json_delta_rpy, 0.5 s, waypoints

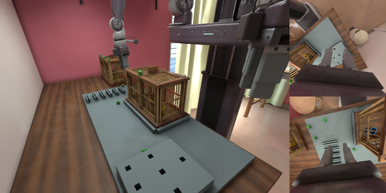R 368 -281 961, -11 1 -99, 0 100 1, 34. L 367 340 1045, 1 0 -100, 71 71 0, 34. Base. Camera 650 434 1137, -45 -79 -43, -86 51 -3

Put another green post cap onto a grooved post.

{"right": {"position": {"x": -18.8, "y": -137.7, "z": -117.7}, "rotation": {"roll": -0.5, "pitch": 3.2, "yaw": 0.2}}, "left": {"position": {"x": -0.5, "y": -1.0, "z": 0.3}}, "base": {"forward": 0.0, "left": 0.1, "turn_left": 0.0}}
